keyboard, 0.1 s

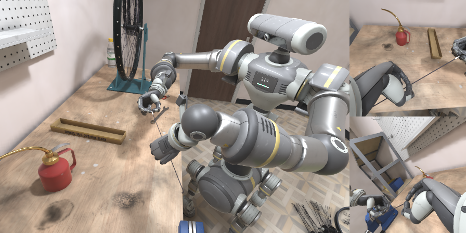R -32 329 517, 37 25 -89, -92 -1 -39, 0, tips 14 31 90, 16 45 92, 6 36 58, -9 34 52, -18 34 47. L 23 368 398, 20 74 64, 86 -45 25, 0, tips 15 -33 91, 16 -43 91, 6 -37 57, -8 -34 51, -18 -34 47. Camera 1413, 7 54 84, 99 -13 0

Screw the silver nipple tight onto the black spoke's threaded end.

R> i1 l1
